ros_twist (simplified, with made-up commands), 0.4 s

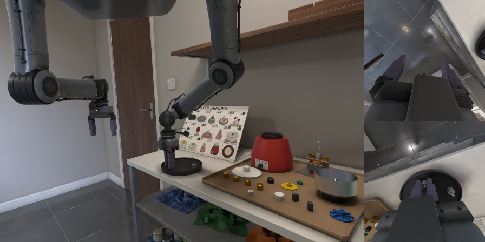R 356 -66 38, 0 0 -100, 80 60 0, 16. L 381 234 189, 0 0 -100, -15 -99 0, 94. Base. Camera -559 -178 365, 99 5 -14, 5 -100 -5

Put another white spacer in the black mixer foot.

right_twist: {linear: {x: 0.001, y: -0.002, z: -0.019}, angular: {x: 0.00, y: 0.00, z: 0.00}}
right_gripper: {position: 0.014}
left_twist: {linear: {x: 0.000, y: 0.000, z: 0.000}, angular: {x: 0.00, y: 0.00, z: 0.00}}
left_gripper: {position: 0.094}
cmd_vel: {linear: {x: 0.000, y: 0.000}, angular: {z: 0.000}}
